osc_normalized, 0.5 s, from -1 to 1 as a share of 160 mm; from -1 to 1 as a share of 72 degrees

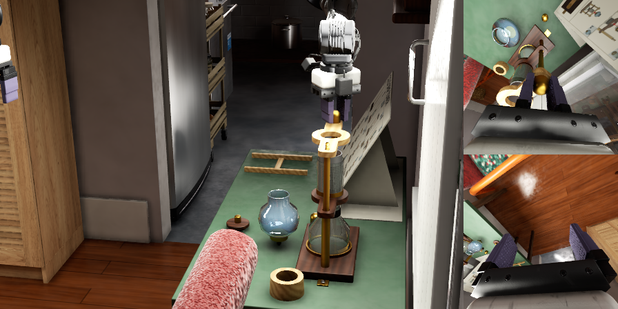R 537 13 379, 0 0 -100, 0 -100 0, 94. L 190 671 303, 1 0 -100, -72 69 -1, 25. Base. Camera 1733 1199 845, -83 -42 -36, -44 90 -3

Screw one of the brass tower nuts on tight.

[0.000, 0.000, 0.000, 0.000, 0.000, 0.000, -1.00, 0.002, 0.003, 0.000, 0.000, 0.000, 0.000, 0.15, 0.000, 0.000, 0.000]
